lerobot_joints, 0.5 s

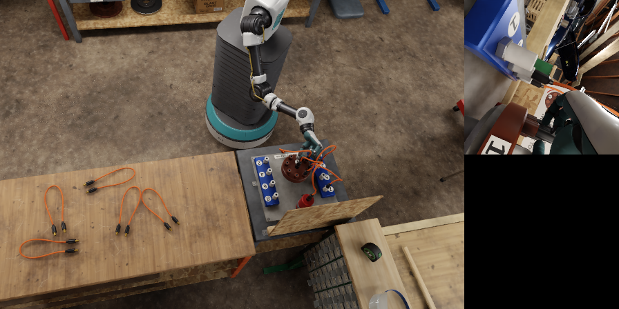R joints 36 24 75 -37 -48 -23, 617 -568 977, 11 -96 -25, 99 10 6, 13, tips 17 27 107, 17 66 108, 6 43 72, -10 39 63, -22 40 57. Torso joints 275. Base. Camera 605 -1418 2387, -18 42 -89, 82 56 10
{"j1.pos": 36.4, "j2.pos": 24.4, "j3.pos": 75.4, "j4.pos": -37.2, "j5.pos": -47.7, "j6.pos": -23.0, "grip.pos": 13, "thumb_x.pos": 16.9, "thumb_y.pos": 27.2, "thumb_z.pos": 106.6, "index_x.pos": 17.4, "index_y.pos": 66.3, "index_z.pos": 107.9, "middle_x.pos": 6.3, "middle_y.pos": 43.4, "middle_z.pos": 72.0, "ring_x.pos": -9.7, "ring_y.pos": 39.4, "ring_z.pos": 63.0, "little_x.pos": -21.6, "little_y.pos": 39.7, "little_z.pos": 57.4, "t1.pos": 275.4, "forward.pos": 0.0, "left.pos": 0.0, "turn_left.pos": 0.0}

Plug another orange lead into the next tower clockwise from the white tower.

{"j1.pos": 36.9, "j2.pos": 24.6, "j3.pos": 75.4, "j4.pos": -37.9, "j5.pos": -48.1, "j6.pos": -26.2, "grip.pos": 13, "thumb_x.pos": 17.0, "thumb_y.pos": 27.4, "thumb_z.pos": 106.6, "index_x.pos": 17.0, "index_y.pos": 66.6, "index_z.pos": 107.9, "middle_x.pos": 6.3, "middle_y.pos": 44.1, "middle_z.pos": 76.8, "ring_x.pos": -9.7, "ring_y.pos": 40.3, "ring_z.pos": 65.5, "little_x.pos": -21.2, "little_y.pos": 39.2, "little_z.pos": 58.6, "t1.pos": 275.4, "forward.pos": 0.0, "left.pos": 0.0, "turn_left.pos": 0.0}
